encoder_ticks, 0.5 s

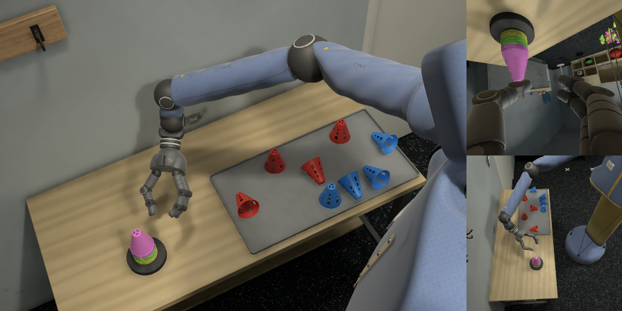R joints 66 24 -90 55 -67 50 -75, 795 -25 185, -40 79 -47, -91 -35 20, 48, tips 0 -36 176, 15 35 178, -15 35 178. Torso joints 892. Base. Camera 56 487 1570, 39 -45 -80, -82 -57 -8
2798,2326,1027,2675,1281,2613,1193,48,0,-36,176,15,35,178,-15,35,178,892,0,0,2048

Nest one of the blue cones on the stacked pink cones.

2709,2509,1170,2940,1286,2415,1281,49,0,-36,176,15,35,178,-15,35,178,892,0,0,2048
